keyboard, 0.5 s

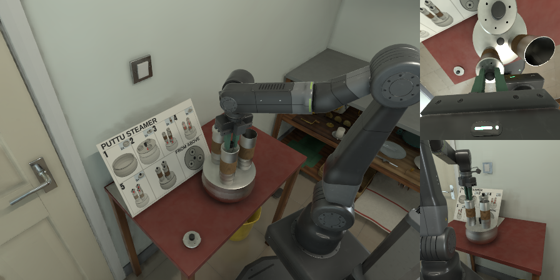R 96 632 682, -1 100 1, 88 0 47, 18. Base. Camera 916, 3 67 74, 100 -4 0

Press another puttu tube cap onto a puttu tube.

> a1 r14 x18
